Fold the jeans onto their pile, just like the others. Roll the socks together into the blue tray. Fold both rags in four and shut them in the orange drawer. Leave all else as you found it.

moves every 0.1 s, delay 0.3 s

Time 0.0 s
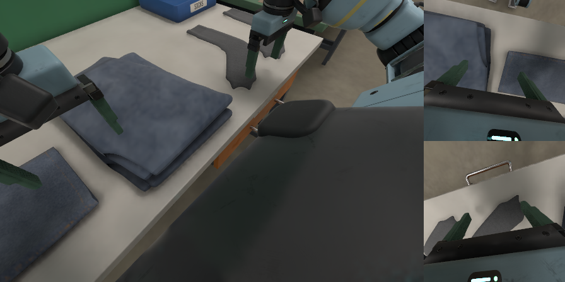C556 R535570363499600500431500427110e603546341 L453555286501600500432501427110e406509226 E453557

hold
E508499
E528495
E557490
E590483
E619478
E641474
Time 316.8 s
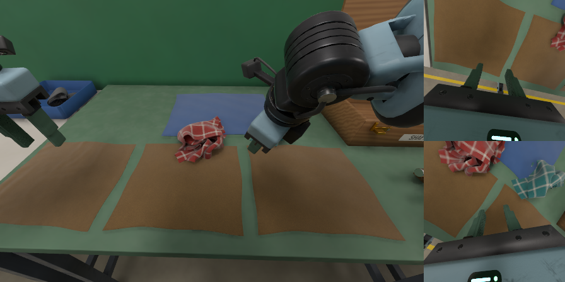C541 R525562327495589546561466572040e604510285 L422553315503600508600497504050e369529264 E500542

R486502508508489492497
R486503509508489492500
R487503510508489493497
R487504511508489493500
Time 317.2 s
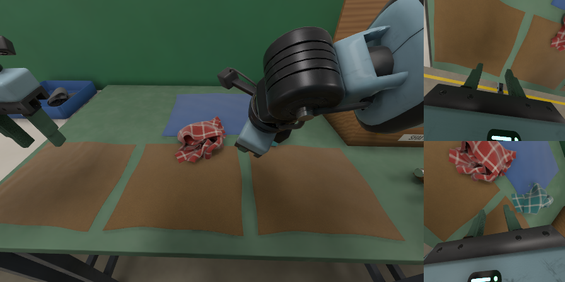C541 R519563330495583555542452577039e598508288 L422553315503600508600497504050e369529264 E500542

R486505512508489492500
R486505513509489492500
R486506513509489492500
R486507513508488492500
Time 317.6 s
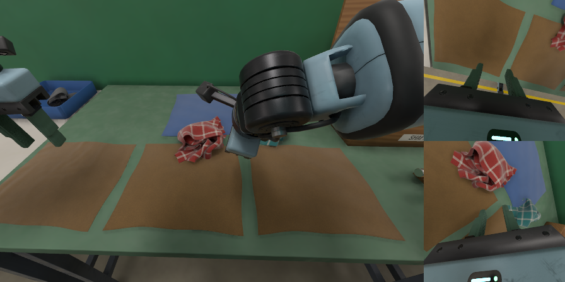C541 R513564335495577564523439576036e592508290 L422553315503600508600497504050e369529264 E500542

R486507514508488492496
R486507515508489493500
R487507513508490493500e488501504
R492504508505493495500e492499502
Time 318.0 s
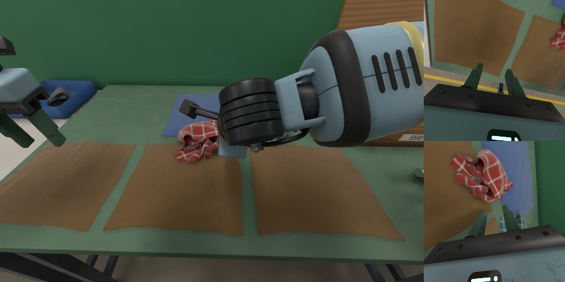C541 R507567341492569572502428569033e586509293 L422553315503600508600497504050e369529264 E500542

R497501503e496498500
hold
hold
hold
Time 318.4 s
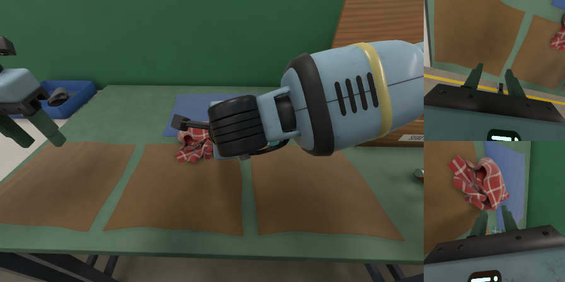C541 R503569345490564576490423564032e582510294 L422553315503600508600497504050e369529264 E500542

hold
R501506504
R501512509
R501514511
R500512511
R500509511
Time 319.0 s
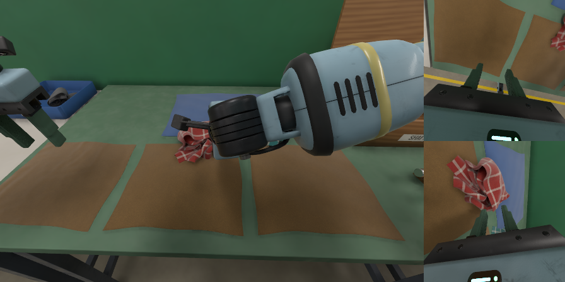C541 R504571346489564576491423564032e582511295 L422553315503600509600497504050e369529264 E500542

R500507511
R500505510
R500504510
R499503510
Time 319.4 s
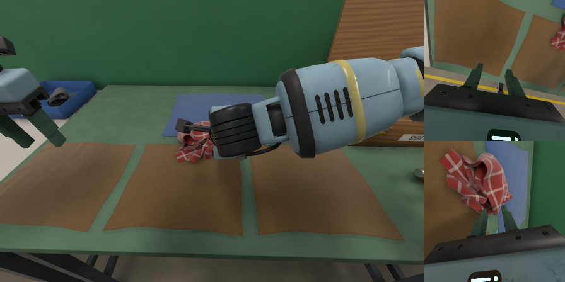C541 R504575351489564576491423564032e581515296 L422553315503600508600497504050e369529264 E500542

R499502511
R499502510
R499501509
R499501506
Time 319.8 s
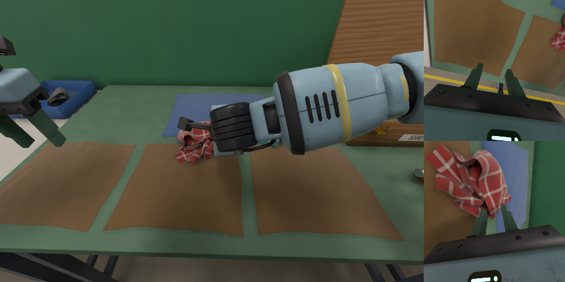C541 R503577355489564576491424564032e580517297 L422553315503600508600497504050e369529264 E500542

hold
R500500500
hold
R500500500500500500496
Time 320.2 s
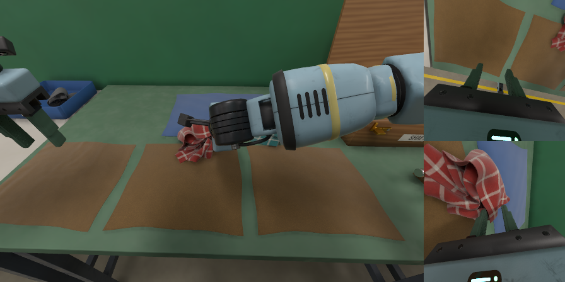C541 R503577358489564576491424564032e580517298 L422553315503600508600497504050e369529264 E500542

R500501499
R500502498500500500496
R501502498500500500496
R501502498500500500496
R500502497500500500496
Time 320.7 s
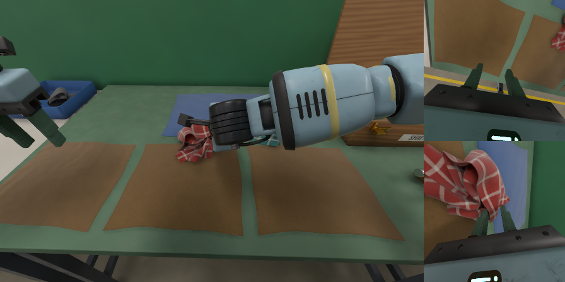C541 R503577358489564576491424564025e580518298 L422553315503600508600497504050e369529264 E500542

R500502497500500500496
R500502497500500500496
R501502498500500500496
R500502498500500500496
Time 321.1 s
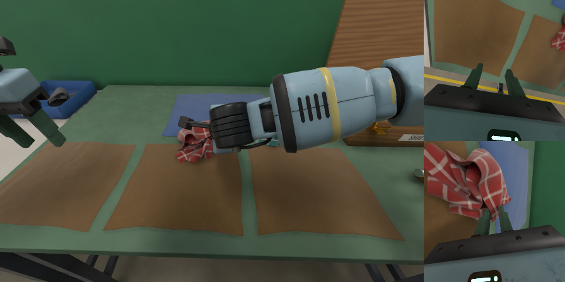C541 R503578357489564576491424564017e580518298 L422553315503600508600497504050e369529264 E500542

R500501498500500500496
hold
R500499500500500500497
hold
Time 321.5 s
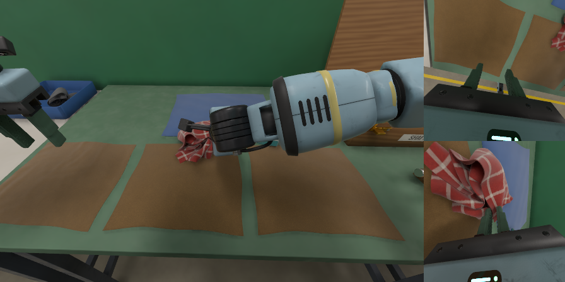C541 R503579356489564576491423564008e580518298 L422553315503600508600497504050e369529264 E500542

R500500500500500500497
hold
hold
R504493500497501501505e502492497
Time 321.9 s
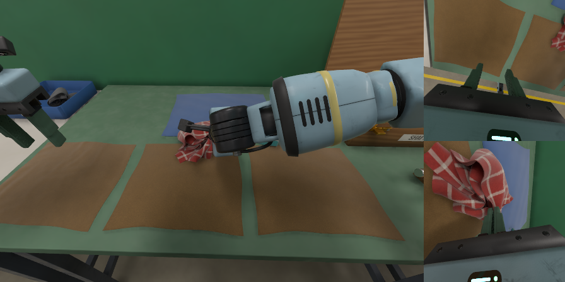C541 R503579356489564576491423564002e580518298 L422553315503600508600497504050e369529264 E500542

R508486500493502501500
R509483500491503502500
R509484500491503502500
R509484501492503501500
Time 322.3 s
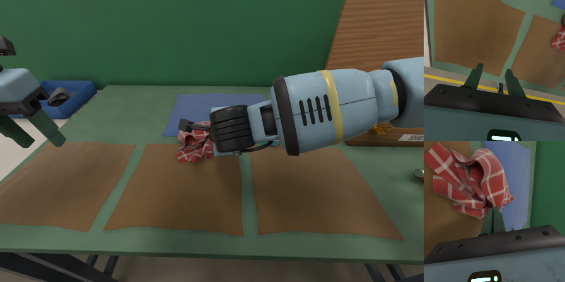C541 R504577356490566574492425566002e582515296 L422553315503600508600497504050e369529264 E500542

R509484500492503501500
R509483500492503501500
R508485500492502501500
R505490500495501501500
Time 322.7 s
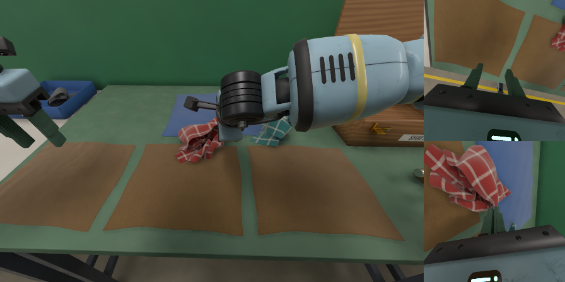C541 R508570356491575565496434575002e585512294 L422553315503600508600497504050e369529264 E500542

hold
hold
hold
hold
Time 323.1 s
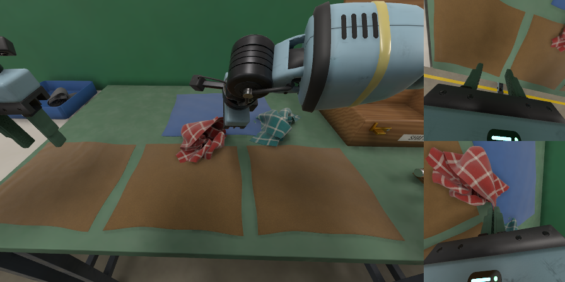C541 R511565355492581558499441581002e586511293 L422553315503600508600497504050e369529264 E500542

R500500501498500502500 L508501503500507500500
R501500501496500505500 L516501506500514501500
R503500501495500506500 L520502508500517501500
R503500501495500506500 L520503508501518501500
R502500501495500506500 L519504508501518500500
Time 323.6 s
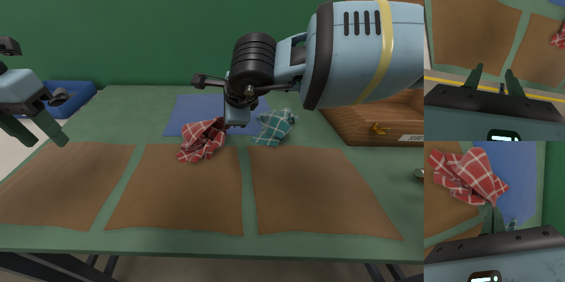C541 R511565356489582556501444583002e588511293 L426553316503600508600498494050e371529266 E500542

R501500501495500506500 L518504508500517500500
R501500500496500506500 L518505508500517501500
R502500500496501506500 L519506508500517501500
R502500501495501507500 L519506507501517500500
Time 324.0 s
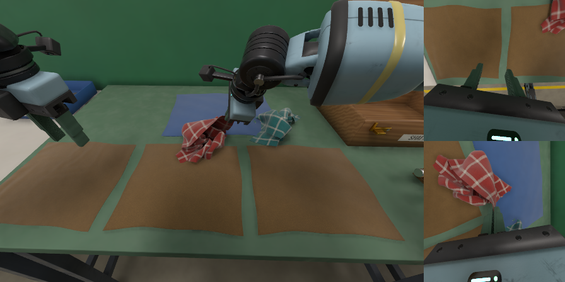C541 R512565356481585550506450587002e591514293 L434555320504600508595499468050e375529273 E500542

R502500501495500507500 L518506508501517500500
R502499501495500506500 L518506508500517501500
R502499501495500506500 L519507508500517501500
R501500500495500506500 L519508508501518501500e513499511
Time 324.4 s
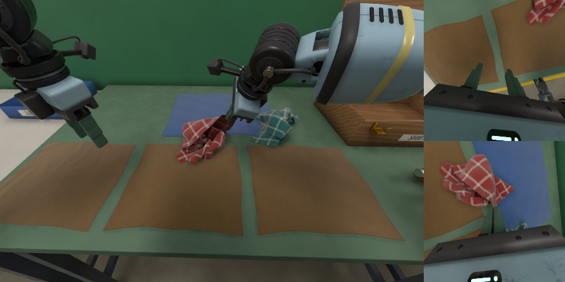C541 R513565356473586544510457590002e594517293 L442557323505600508583500445050e380530278 E500542

R501500500496500505500e505504499 L518508508501518500500
R501499500498500503500 L518507508501517499500
L518508508501516498500
R500501500 L519510508502517498500
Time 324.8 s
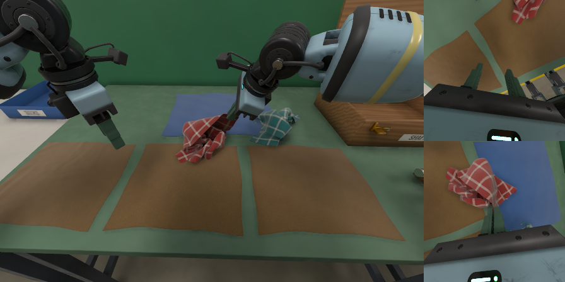C541 R513565356466586538514464592002e597519293 L450560327505600507566502425050e386530283 E500542

L519511508502517498500
L518512508501517498500
L519513508501517497500
L519514508502517497500
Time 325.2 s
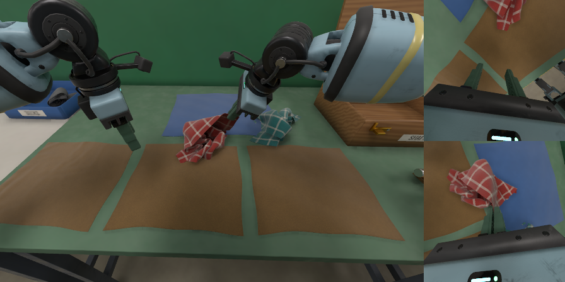C541 R513565356465586538514465593002e597520293 L458565330510599507545502411050e391533287 E500542

L518514509502517498500
L518515508502517498500
L519516508502517497500
L518517508502517498500
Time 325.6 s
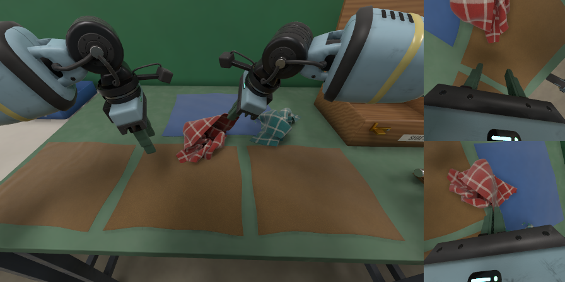C541 R513565356466586538514465593002e597520293 L466570334515599506521503402050e396537291 E500542

L518517508502517498500
L518518508501517498500
L516517508501516498500
L510511505501510498500
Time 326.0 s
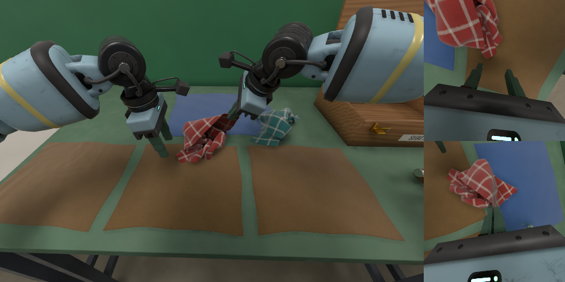C541 R513565356466586538514465593002e597520293 L474577337519598504496505400050e401541294 E500542

L504504501501503499500
hold
hold
L500506499501497501495
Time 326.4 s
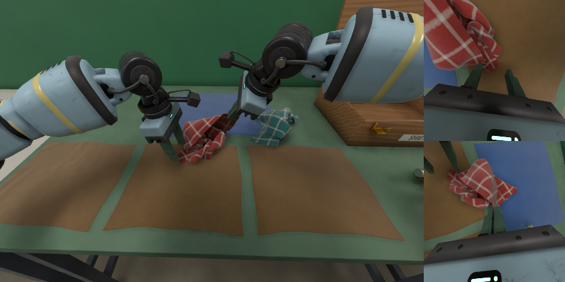C541 R513565356466586538514465593002e597520293 L478582340522598502481507402050e405544296 E500542

L501513498502494501500
L501515498503492502496
L501512499503493502496
L501508500502496501496
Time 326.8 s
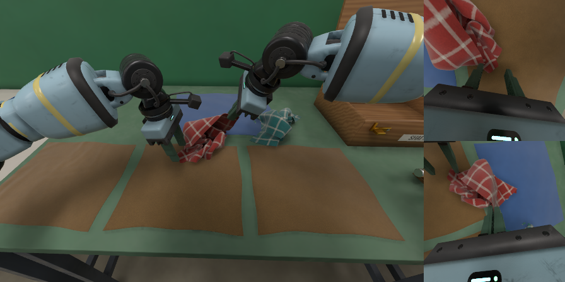C541 R513565356465586538514465593002e597520293 L478585339521598505485508402045e404546295 E500542

L501507500
L500506500
L500506500
L500504501
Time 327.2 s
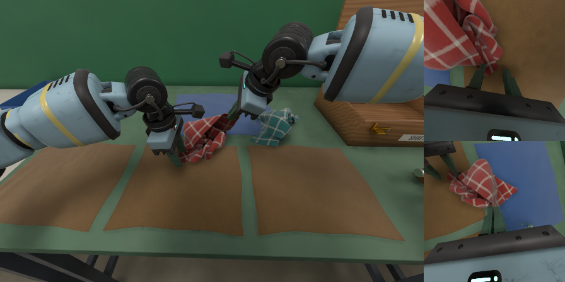C541 R513565356466586538514465593002e597520293 L479589339518598509491511401039e404547295 E500542

L500503502
hold
hold
hold
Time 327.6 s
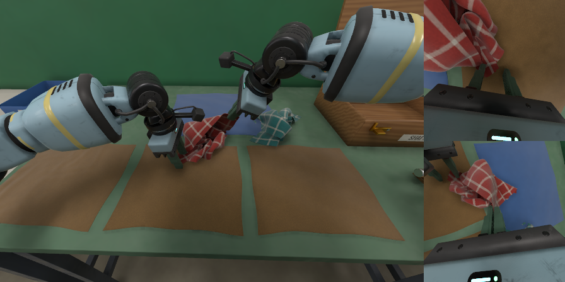C541 R513565356466586538514465593002e597520293 L479591339518598509491511401039e404548295 E500542

L501501500
L501502500500500500495
L501503501
L500502502500500500496
L500502503500500500495
L500502505
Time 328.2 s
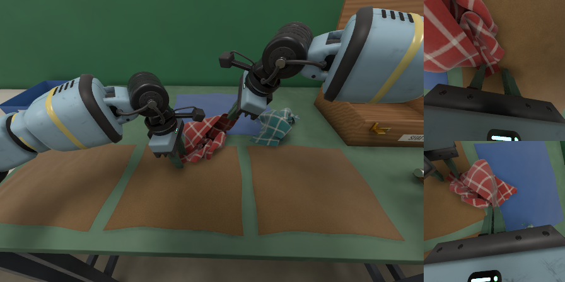C541 R513565356466586538514465593002e597520293 L479591340518598509491511401034e404548295 E500542

L501501505500500500496
L501501504
L501501504501499500496
L501500504
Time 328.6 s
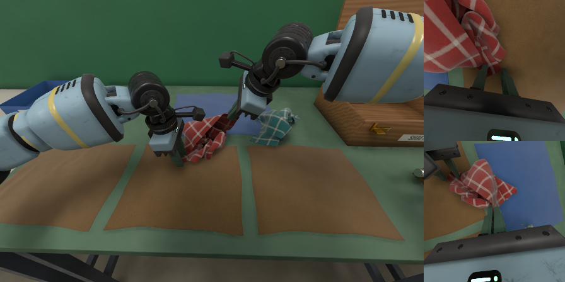C541 R513565356466586538514465593002e597520293 L479591341518598508491510401026e405548296 E500542

L500500504500500500496
L500500503
L500499503500500500496
L500499503
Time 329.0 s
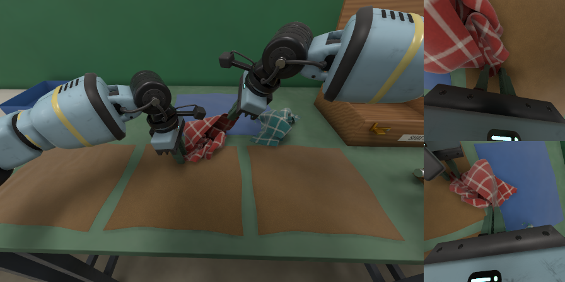C541 R513565356466586538514465593002e597520293 L479591342518598508492510401018e406548296 E500542

L500500503500500500496
L501500502
L501500501500500500497
hold
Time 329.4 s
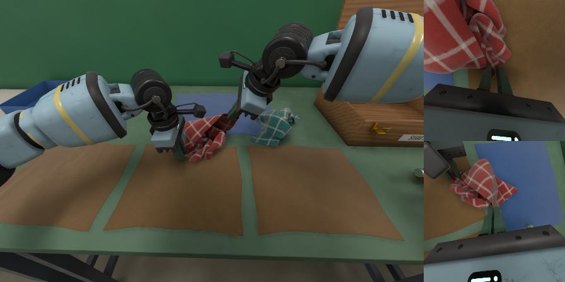C541 R513565356466586538514465593002e597520293 L479591343518598508492510401010e406548296 E500542

L500500500501500500497
hold
hold
hold
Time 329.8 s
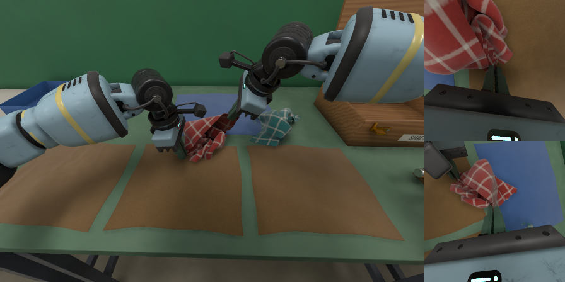C541 R513565356466586538514465593002e597520293 L479591344518598509492510401002e407548296 E500542

L499494500
L498488499500500500505
L498485499
L498485498
L497485498
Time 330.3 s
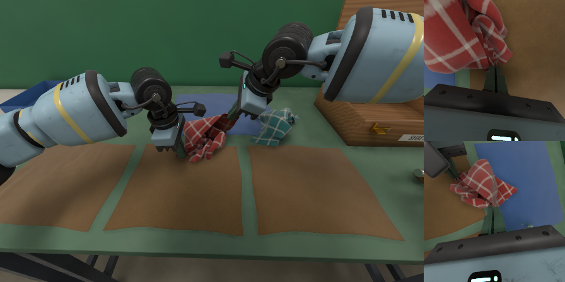C541 R513565356465586538514465593002e597520293 L479589343518598509492511401002e406547296 E500542

L497486499
L497486499
L498486499
L499491499
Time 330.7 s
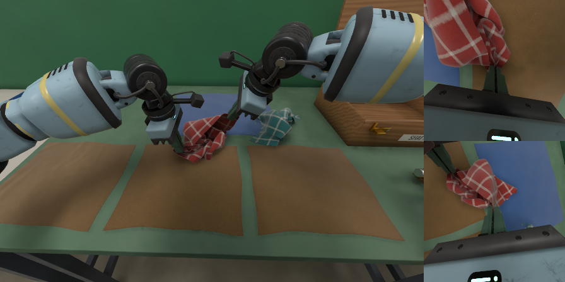C541 R513565356465586538514465593002e597520293 L478582343518598509492511401002e405544296 E500542

hold
hold
R503497498 L497491505502499498500
R507493497500500499500 L494482510504497497500e492490496
